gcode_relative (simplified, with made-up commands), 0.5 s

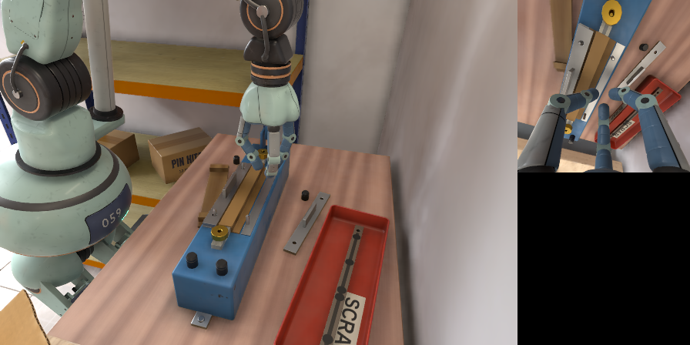R 415 6 135, -1 0 -100, 100 -3 -1, 18, tips 0 -17 147, 15 8 147, -15 9 146. Base. Camera 570 -490 453, -28 79 -54, 94 33 1

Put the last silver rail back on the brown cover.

G91 G1 X72.1 Y30.2 Z-51.1 A0.1 B-0.1 C-4.8 S18.6
